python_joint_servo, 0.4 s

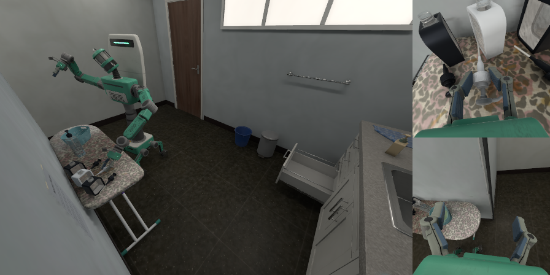R joints 152 89 87 131 95 92 67, 358 -444 1210, 81 3 -58, -22 -91 -36, 116. L joints 90 58 57 70 42 6 64, 717 557 774, 84 -4 -54, -5 -100 0, 32. Torso joints 221. Base. Camera 1067 1492 1560, -74 -35 -57, -44 90 2
right.servo_j([2.661, 1.553, 1.515, 2.282, 1.653, 1.612, 1.163])
right.gripper.move(0.116)
left.servo_j([1.579, 1.006, 0.998, 1.221, 0.739, 0.099, 1.108])
left.gripper.move(0.032)
torso.move(0.221)
base.move(0.000, 0.000, 0.000)

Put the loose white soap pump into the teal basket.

right.servo_j([2.660, 1.557, 1.514, 2.285, 1.652, 1.611, 1.163])
left.servo_j([1.887, 1.136, 0.828, 1.476, 0.911, 0.221, 0.949])
left.gripper.move(0.024)
torso.move(0.222)
